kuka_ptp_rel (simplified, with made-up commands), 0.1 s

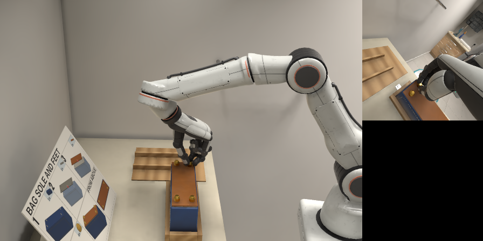R joints 0 27 84 -64 125 105, 558 -94 144, 1 -1 -100, -84 -55 0, 3, tips 16 54 175, 33 76 176, 8 82 178, -14 59 83, -30 58 75. Torso joints 435. Base. Camera 431 1059 862, 12 -89 -45, -99 -16 4

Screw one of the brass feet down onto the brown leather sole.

PTP_REL {A1 -0.50, A2 -1.07, A3 0.61, A4 -0.95, A5 -0.62, A6 -2.14}
GRIP(20.6)
SET_thumb({thumb_x 1.8, thumb_y -3.8, thumb_z 1.0})
SET_index({index_x 0.5, index_y 5.7, index_z 1.0})
SET_middle({middle_x 0.2, middle_y 2.5, middle_z 0.0})
SET_ring({ring_x 0.2, ring_y -1.7, ring_z 2.0})
SET_little({little_x -0.6, little_y -0.3, little_z 2.4})
